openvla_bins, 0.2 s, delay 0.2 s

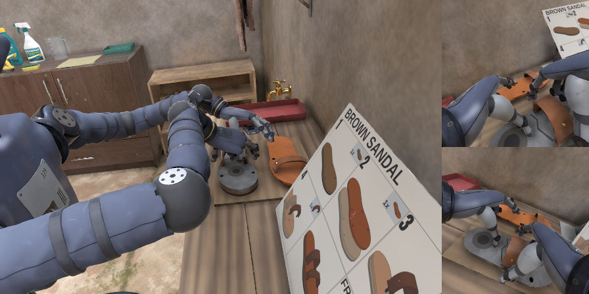R 37 27 882, 12 64 76, 99 -12 -5, 96, tips 15 -11 123, 24 105 124, 6 105 125, -10 40 66, -21 39 59. L 92 -7 915, 33 94 -2, -89 32 31, 96, tips 19 11 122, 23 -106 124, 6 -106 125, -10 -40 66, -22 -39 59. Camera 518, -12 -86 -50

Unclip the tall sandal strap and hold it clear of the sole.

128 128 128 128 128 128 197 128 141 129 128 116 129 128 118 128 128 128 128 128 128 128 128 128 128 128 128 128 255 128 128 128 128 128 128 128 128 128 128 128 128 128 128 128
